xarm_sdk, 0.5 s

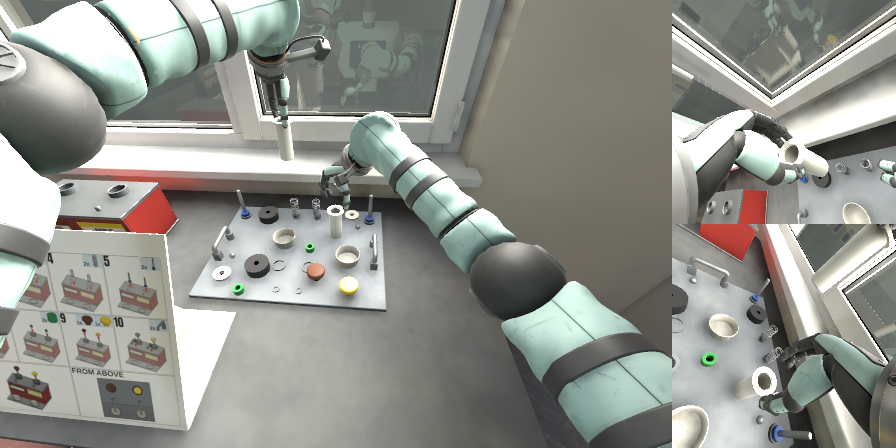R 677 66 126, -1 0 -100, 71 70 -1, 52, tips 13 7 104, 20 72 105, 5 72 105. L 720 180 295, 0 -1 -100, -89 -45 1, 34, tips 14 -16 104, 21 -62 105, 5 -62 105. Base. Head 6 30. Camera 193 10 487, 74 9 -67, 10 -99 -2
right.set_servo_cartesian([677.0, 66.3, 125.6, -179.5, -0.1, 134.8])
right.set_gripper_position(551)
right.move_thumb(12.6, 7.2, 104.4)
right.move_index(19.9, 72.1, 105.4)
right.move_middle(5.1, 71.9, 105.1)
left.set_servo_cartesian([720.0, 179.6, 294.6, 179.6, -0.2, -63.0])
left.set_gripper_position(354)
left.move_thumb(13.6, -15.8, 104.4)
left.move_index(20.5, -61.8, 105.4)
left.move_middle(5.4, -62.2, 104.7)
base.move(0.0, 0.0, 0.0)
head.move(5.9, 30.1)

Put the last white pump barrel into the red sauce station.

right.set_servo_cartesian([678.3, 69.2, 124.8, -179.9, 0.1, 135.7])
right.set_gripper_position(557)
right.move_thumb(12.7, 6.7, 104.4)
right.move_index(20.0, 72.3, 105.4)
right.move_middle(5.1, 72.1, 105.1)
left.set_servo_cartesian([721.8, 176.9, 297.1, 180.0, -0.3, -63.2])
left.set_gripper_position(197)
left.move_thumb(13.6, -35.8, 99.4)
left.move_index(19.0, -50.9, 103.2)
left.move_middle(5.3, -52.4, 102.0)
